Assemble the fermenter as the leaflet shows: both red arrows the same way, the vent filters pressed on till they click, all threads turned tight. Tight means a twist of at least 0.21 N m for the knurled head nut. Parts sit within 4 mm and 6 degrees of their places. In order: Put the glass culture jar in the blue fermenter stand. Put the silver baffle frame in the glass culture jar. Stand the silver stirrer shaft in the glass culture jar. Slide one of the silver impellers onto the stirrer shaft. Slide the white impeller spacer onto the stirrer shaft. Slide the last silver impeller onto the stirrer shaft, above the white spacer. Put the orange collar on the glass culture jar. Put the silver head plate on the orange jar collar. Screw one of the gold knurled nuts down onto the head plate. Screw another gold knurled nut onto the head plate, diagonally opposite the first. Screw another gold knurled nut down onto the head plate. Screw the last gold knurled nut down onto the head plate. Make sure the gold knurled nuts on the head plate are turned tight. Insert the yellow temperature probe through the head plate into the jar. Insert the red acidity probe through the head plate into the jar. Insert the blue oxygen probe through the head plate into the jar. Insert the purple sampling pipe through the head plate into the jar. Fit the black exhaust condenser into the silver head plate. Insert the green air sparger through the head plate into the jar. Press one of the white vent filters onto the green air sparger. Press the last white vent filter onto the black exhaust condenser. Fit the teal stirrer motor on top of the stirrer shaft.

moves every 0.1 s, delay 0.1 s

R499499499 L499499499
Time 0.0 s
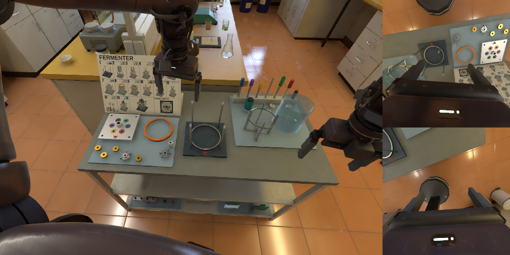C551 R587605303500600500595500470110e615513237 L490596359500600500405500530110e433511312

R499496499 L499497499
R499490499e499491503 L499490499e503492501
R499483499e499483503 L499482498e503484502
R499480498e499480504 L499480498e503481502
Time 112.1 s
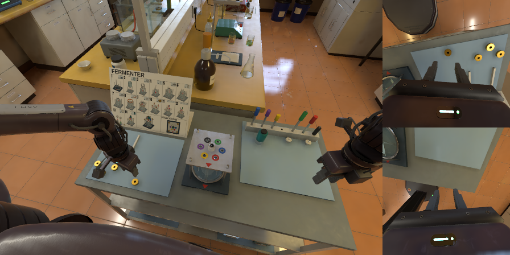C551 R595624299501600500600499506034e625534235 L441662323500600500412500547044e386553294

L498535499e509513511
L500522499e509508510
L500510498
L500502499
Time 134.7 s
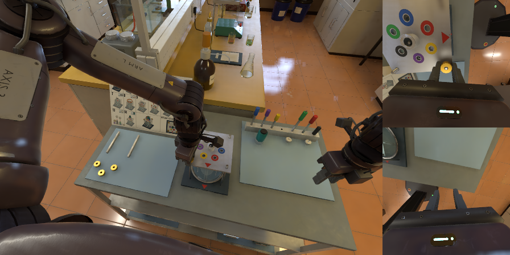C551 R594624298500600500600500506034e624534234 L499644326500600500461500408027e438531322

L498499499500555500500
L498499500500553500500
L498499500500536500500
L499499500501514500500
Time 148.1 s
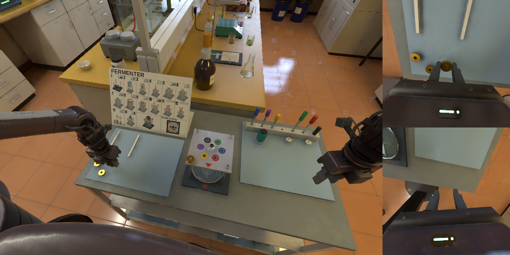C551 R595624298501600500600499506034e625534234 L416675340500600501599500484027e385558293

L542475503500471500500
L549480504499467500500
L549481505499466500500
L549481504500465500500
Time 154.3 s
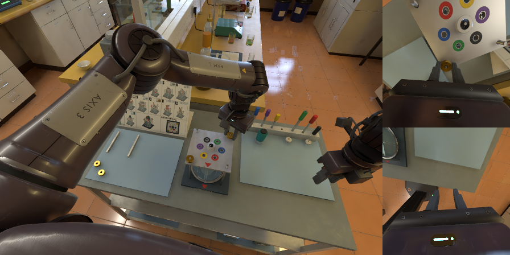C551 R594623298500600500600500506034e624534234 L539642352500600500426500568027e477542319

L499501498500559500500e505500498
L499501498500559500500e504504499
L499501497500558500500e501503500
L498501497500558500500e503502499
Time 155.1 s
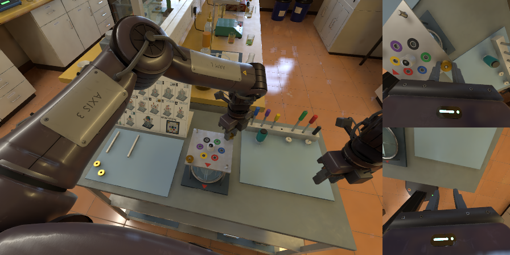C551 R594624298500600500600500506034e624534234 L538642351500600500588500547027e478539318

L498501498500558500500e503502499
L498501498500558500500e504504499
L498501498500559500500e503503499
L498501498500559500500e503502499
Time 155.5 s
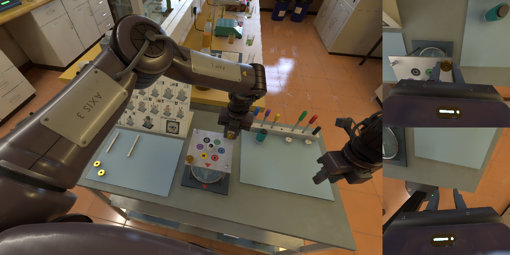C551 R594624298500600500600500506034e624534234 L538642351500600500592500462027e478539318

L498501498500558500500e504503499
L498501498500558500500e504503499
L499501498500558500500e502505500
L499501498500558500500e504504499
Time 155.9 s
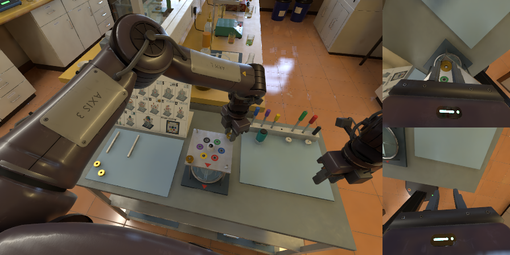C551 R594624298500600500600500506034e624534234 L538642351500600500528500404027e478539318

L499501498500558500500e504505499
L499501498500559500500e504504499
L499501498500559500500
L499501498500558500500
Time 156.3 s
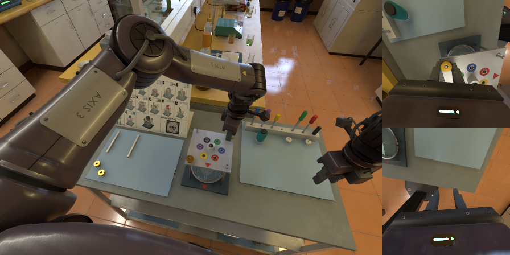C551 R594624298500600500600500506034e624534234 L538642351500600500452500412027e478539318

L499501497500554500500
L499501497500533500500
L498501497500511500500
hold
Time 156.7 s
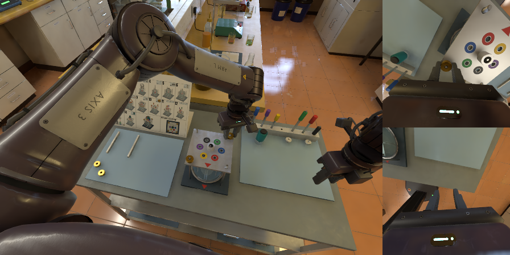C551 R594624298500600500600500506034e624534234 L538642351500600500403500475027e480534315

hold
L498499499
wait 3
L499499499500500500510
L499499499500500500509
hold
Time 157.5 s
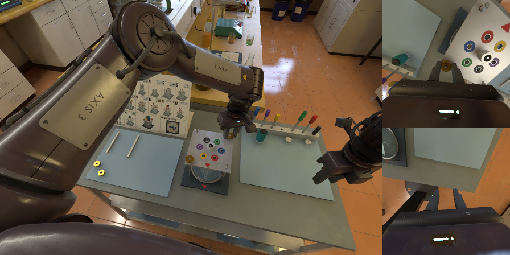C551 R594624298500600500600500506034e624534234 L538642351500600500402500479027e480534315

hold
hold
hold
L498500499500491500500
L498501498500469500500
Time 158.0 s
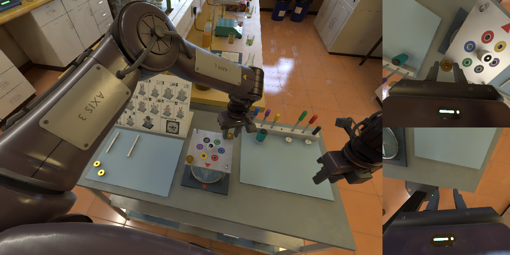C551 R594624298500600500600500506034e624534234 L538642351500600500402500479036e480534315

L498501498500450500500e495519507
L498500498500444500500e494524508
L498500499500444500500
L498500499500444500500
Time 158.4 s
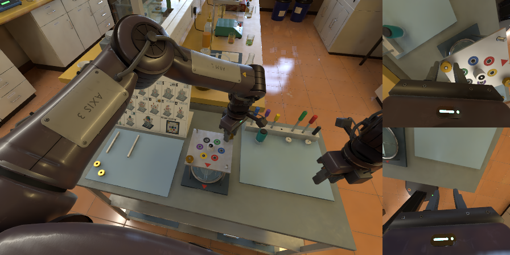C551 R594624298500600500600500506034e624534234 L538643351500600500427500432036e477540318

L498499499500444500500
L498499498500443500500
L498500498500443500500
L499500499501444500500
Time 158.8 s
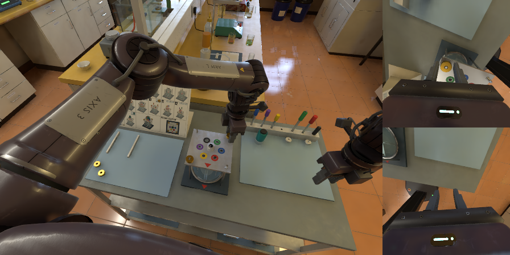C551 R594624298500600500600500506034e624534234 L538643351500600500505500400036e475547320

L499499499501444500500e502508500
L498499499500443500500e504501499
L498499499500443500500e505498498
L499499499500444500500
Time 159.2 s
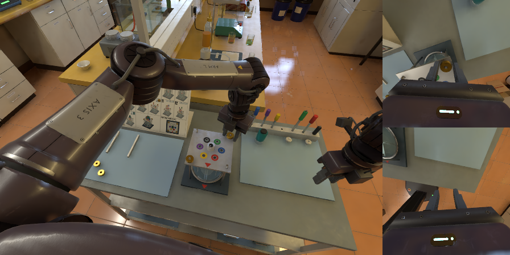C551 R594623298500600500600500506034e624534234 L538643351500600500580500440036e474550320

L499499499500444500500e504503500
L498499499500443500500e504498500
L498499499500443500500e504499499
L498499499500444500500e503504500
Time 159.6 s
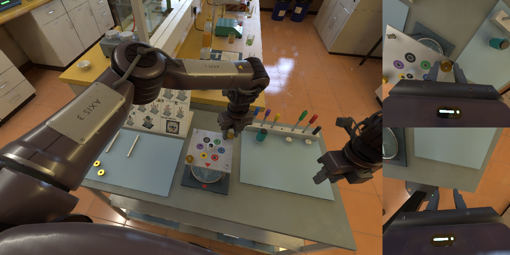C551 R594624298500600500600500506034e624534234 L538643351500600500594500533036e474550320

L498500498500444500500e503503499
L498499499500443500500e504500498
L498499499501443500500e503502500
L498499498500443500500e503502499
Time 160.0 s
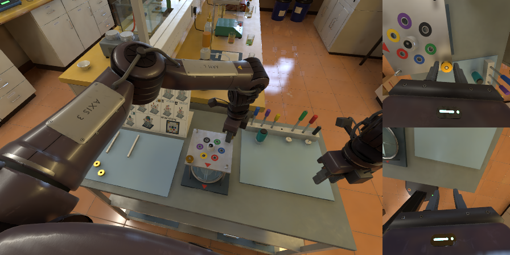C551 R594624298500600500600500506034e624534234 L538643351500600500536500593036e474550320

L498500499500452500464e505499499
L499499499500475500500
hold
hold
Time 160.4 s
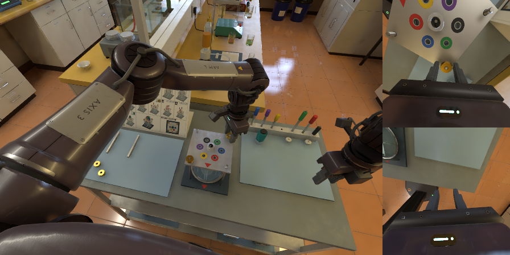C551 R594624298500600500600500506034e624534234 L538643351500600500473500596036e474550320

hold
L498500498500500500500
L498500498500509500500
L498500498500532500500
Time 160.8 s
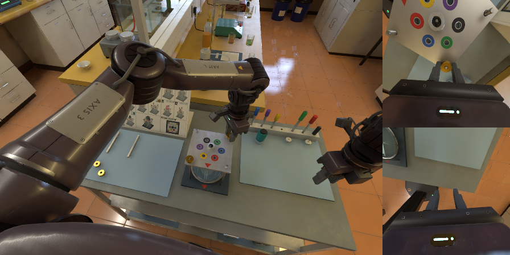C551 R594624298500600500600500506034e624534234 L538643351500600500471500596027e474550320

L498500498500551500500e506488497
L498500498500557500500
L498500498500558500500
L498500498500558500500
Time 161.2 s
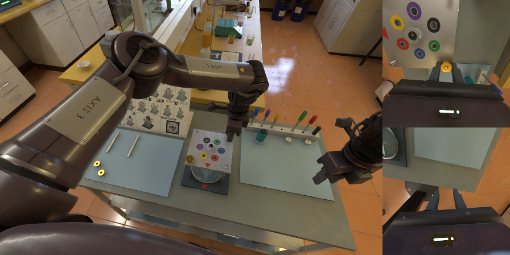C551 R594624298500600500600500506034e624534234 L538643351500600500536500593027e476545319

L498500498500558500500
L498500498500558500500
L498500498500558500500e506498497
L498500498500559500500e504504499
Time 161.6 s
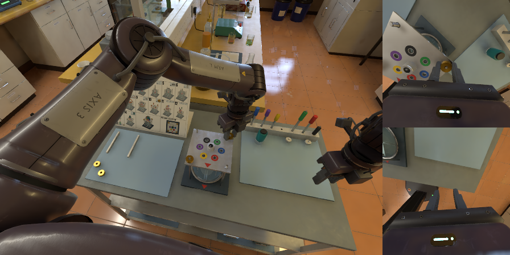C551 R594624298500600500600500506034e624534234 L538643351500600500595500531027e478539318

L498500498500558500500e504504499
L498500498500558500500e504504499
L498500498500558500500e504504499
L498500498500558500500e504504499
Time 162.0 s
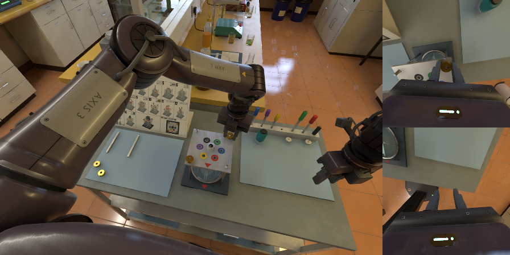C551 R594624298500600500600500506034e624534234 L538643351500600500589500454027e478539318

L498500498500558500500e504504499
L498500498500558500500e504504499
L498500498500558500500e504504499
L498500498500558500500e504504499
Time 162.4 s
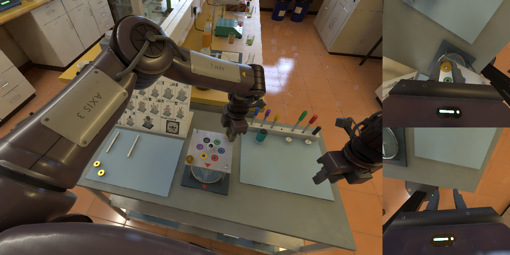C551 R594624298500600500600500506034e624534234 L538643351500600500520500402027e478539318

L498500498500558500500e504504499
L498500498500558500500
L498500498500558500500
L498500498501558500500
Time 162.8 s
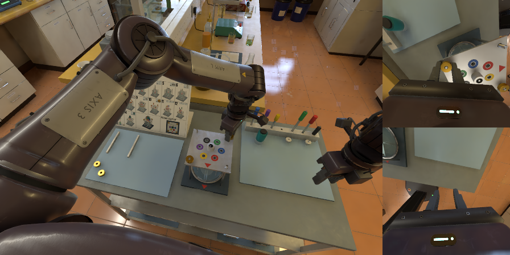C551 R594624298500600500600500506034e624534234 L538643351500600500428500431027e478538317

L498500498501549500500
L498500498500526500500
hold
hold
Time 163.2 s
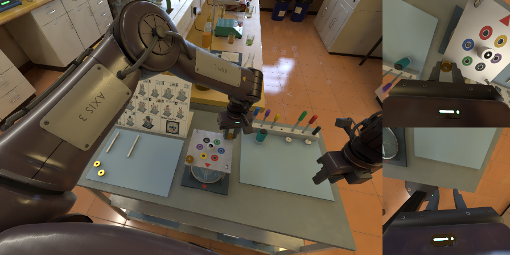C551 R594624298500600500600500506034e624534234 L538643351500600501400500491027e481533315

L498500498500500500510
hold
hold
hold
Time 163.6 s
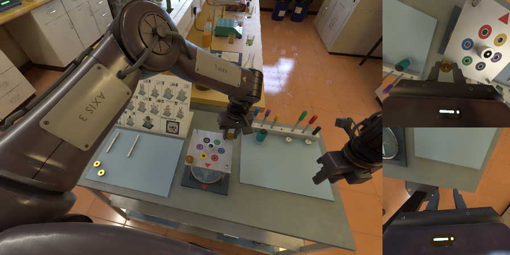C551 R594624298500600500600500506034e624534234 L538643351500600500400500492036e481533314

L499498500500497500500
L499499500500479500500
L499499499500456500500
L498499499500445500500
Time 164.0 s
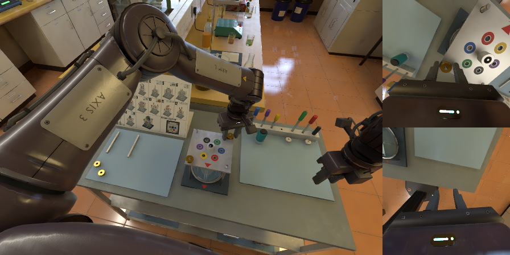C551 R594624298500600500600500506034e624534234 L538643351500600500405500469037e481534315

L498499500500443500500
L498500499500442500500
L499500499501442500500
L499499499501442500500
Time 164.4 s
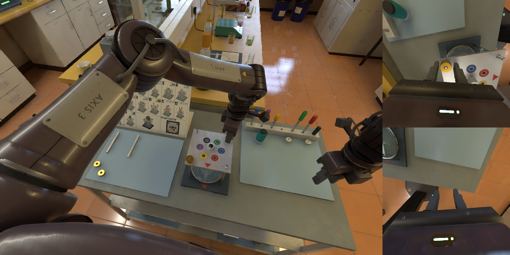C551 R594624298500600500600500506034e624534234 L538643351499600500464500407037e478541318

L499499499500442499500
L498499499500442499500
L498500499500443500500
L498500499500442500500
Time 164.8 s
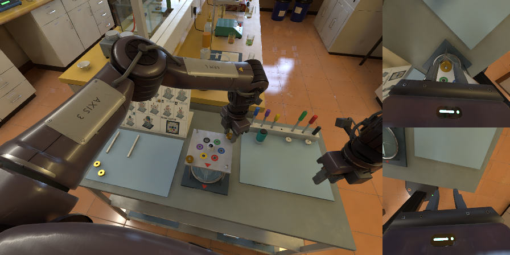C551 R594624298500600500600500506034e624534234 L538643351500600500540500409037e475548320

L498499498500442500500e502506499
L498499499500442500500e504500499
L499499498500442500500e504502498
L498499498500442500500e503503499
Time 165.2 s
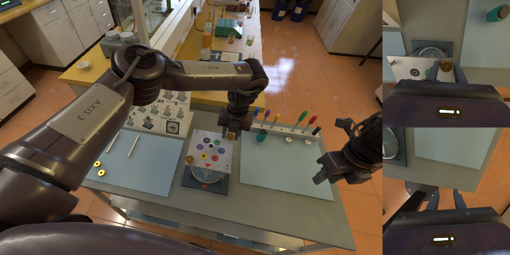C551 R594624298500600500600500506034e624534234 L538644351500600500599500485037e474551320

L498499499500442500500e504501499
L499499500500442500500e506500498
L499500498500442500500e505501499
L498499499500442500500e503501499
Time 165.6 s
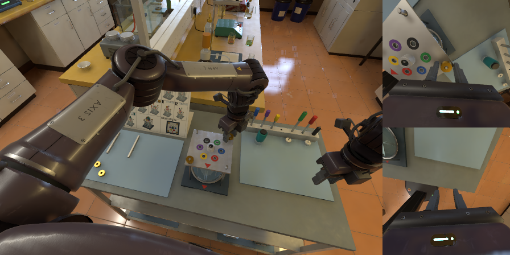C551 R594624298500600500600500506034e624534234 L538644351500600500574500568037e474551320

L498499499500442500500e503502500
L498499499500442500500e504502498
L498498499500444500463e504501499
L498499499500462500500
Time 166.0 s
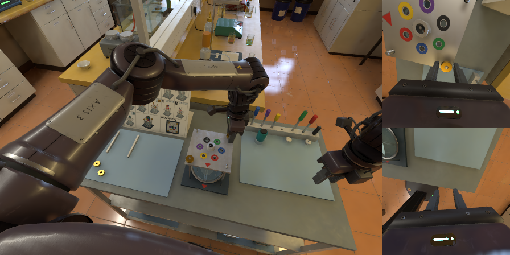C551 R594623298500600500600500506034e624534234 L538643351500600500504500600037e474550320

hold
L499500499500498500500
hold
hold
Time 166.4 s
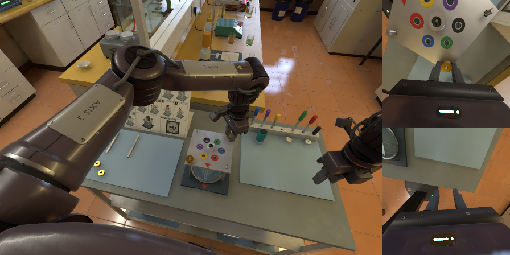C551 R594624298500600500600500506034e624534234 L538643351500600500471500596026e474551320

L499500498500502500500
L499500498500520500500
L499500498500543500500e506489498
L499500498500556500500
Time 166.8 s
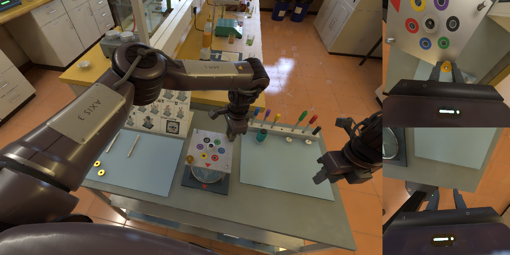C551 R594624298500600500600500506034e624534234 L538643351500600500483500599026e475550320

L499500498500558500500
L499500498500558500500
L499500498500558500500e507486495
L498500498500559500500
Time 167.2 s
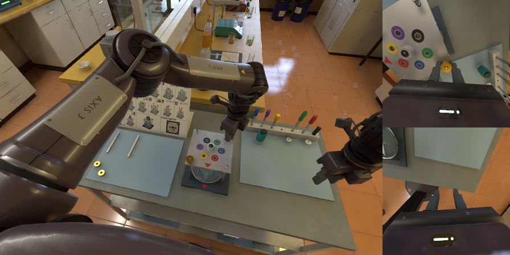C551 R594624298500600500600500506034e624534234 L538643351500600500573500569026e476544319

L498500498500558500500e506493496
L498500498500558500500e505501498
L498500498500558500500e504504499
L498500498500558500500e504503499
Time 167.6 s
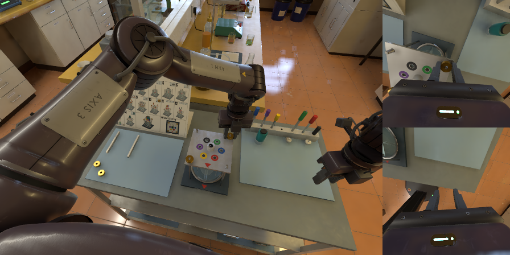C551 R594624298500600500600500506034e624534234 L538643351500600500600500497026e478539318

L498500498500558500500e504503499
L498500498500558500500e504504499
L498500498500558500500e504505499
L498500498500558500500e503503499
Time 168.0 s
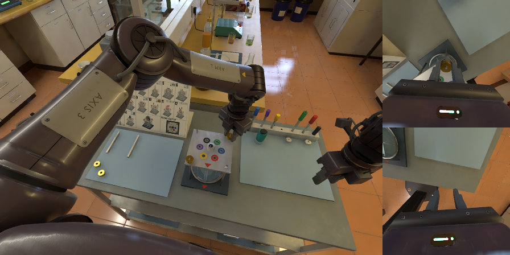C551 R594624298500600500600500506034e624534234 L538643351500600500551500414026e478540318

L498500498500558500500e504504499
L498500498500558500500e504504499
L498500498500558500500e504504499
L498500498500558500500e504504499
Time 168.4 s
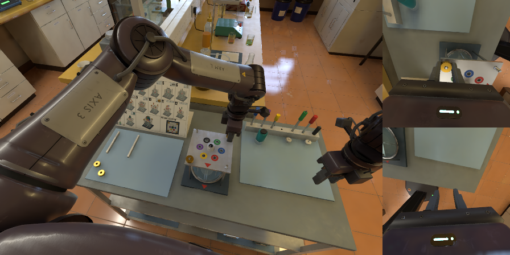C551 R594624298500600500600500506034e624534234 L538643351500600500465500406026e478539318

L498500498500558500500
L498500498500558500500
L498500498500556500500
L498500498500538500500
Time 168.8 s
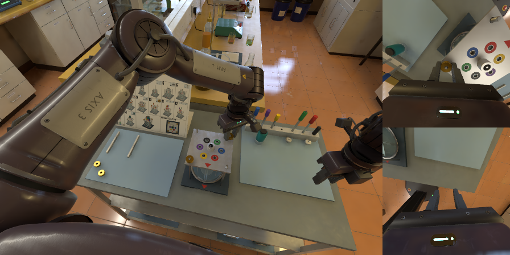C551 R594624298500600500600500506034e624534234 L538643351500600500405500468026e479537316

L498500498500515500500
hold
hold
L498500498500499500510
hold
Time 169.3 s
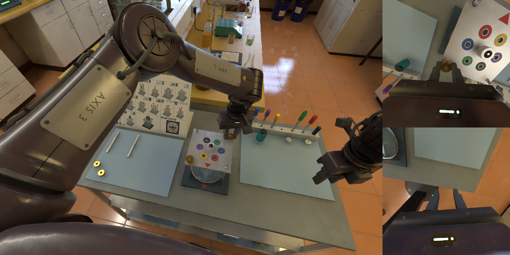C551 R594624298500600500600500506034e624534234 L538643351500600500400500492026e480534315

hold
hold
hold
hold
L499499500501491500500
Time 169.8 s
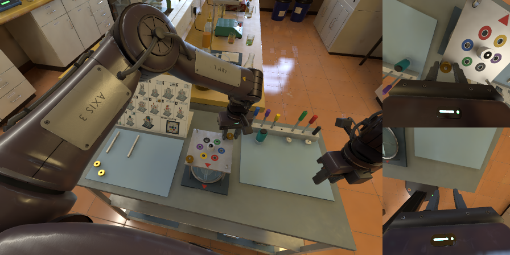C551 R594624298500600500600500506034e624534234 L538644351500600500400500491036e480534315

L499499500501468500500
L499499499500449500500
L498499499500443500500
L498500499500442500500
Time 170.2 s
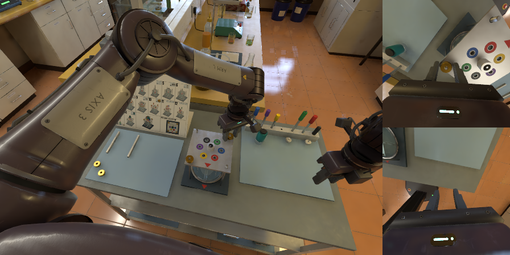C551 R594624298500600500600500506034e624534234 L538643351500600500414500450036e479537317

L498500499500442499500
L498499499500442500500
L498499499500442500500
L499499499501443500500
